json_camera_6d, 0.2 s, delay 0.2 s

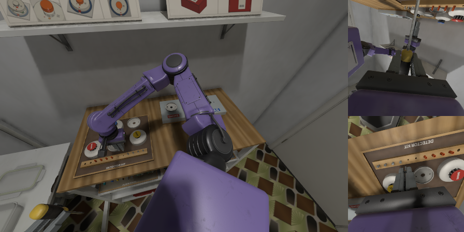R -268 157 582, -1 66 75, -97 17 -16, 8. L -344 289 349, 46 -63 62, -89 -34 30, 29. Base. Head -62 49. Camera 647, 0 -66 -75
{"right": {"position": [-0.268, 0.157, 0.582], "rotation": [0.227, 0.736, -0.638, -0.974, 0.165, -0.155], "gripper": 0.008}, "left": {"position": [-0.344, 0.289, 0.349], "rotation": [-0.023, 0.693, 0.720, -0.889, -0.344, 0.303], "gripper": 0.029}, "base": [0.000, 0.000, 0.000], "head": [-1.091, 0.856]}

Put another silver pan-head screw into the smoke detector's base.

{"right": {"position": [-0.198, 0.077, 0.621], "rotation": [0.218, 0.736, -0.641, -0.976, 0.165, -0.143], "gripper": 0.000}, "left": {"position": [-0.343, 0.288, 0.349], "rotation": [-0.024, 0.694, 0.720, -0.889, -0.344, 0.302], "gripper": 0.000}, "base": [0.000, 0.000, 0.000], "head": [-1.090, 0.856]}
